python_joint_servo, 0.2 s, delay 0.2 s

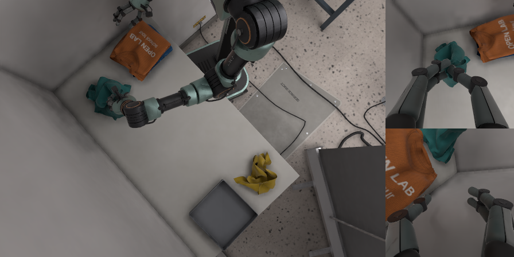R joints -38 -3 113 40 -19 -41, 409 -168 194, 85 19 -49, 50 1 87, 70, tips 0 -45 145, 12 43 146, -12 43 146. L joints 11 5 97 39 -86 12, 556 147 260, 29 -57 -77, -96 -20 -22, 0, tips 0 4 145, 12 -7 148, -12 -8 145. Torso joints 941. Base. Camera 378 482 1322, -5 -9 -99, -91 41 0
right.servo_j([-0.660, -0.045, 1.966, 0.697, -0.325, -0.711])
right.gripper.move(0.070)
right.move_thumb(0.000, -0.045, 0.145)
right.move_index(0.012, 0.043, 0.146)
right.move_middle(-0.012, 0.043, 0.146)
left.servo_j([0.189, 0.085, 1.687, 0.680, -1.506, 0.203])
left.gripper.move(0.000)
left.move_thumb(0.000, 0.004, 0.145)
left.move_index(0.012, -0.007, 0.148)
left.move_middle(-0.012, -0.008, 0.145)
torso.move(0.941)
base.move(0.000, 0.000, 0.000)

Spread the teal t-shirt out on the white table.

right.servo_j([-0.660, -0.045, 1.966, 0.695, -0.324, -0.708])
right.gripper.move(0.071)
left.servo_j([0.227, 0.179, 1.841, 0.779, -1.603, 0.244])
left.move_thumb(0.000, -0.024, 0.126)
left.move_index(0.012, 0.020, 0.133)
left.move_middle(-0.012, 0.012, 0.135)
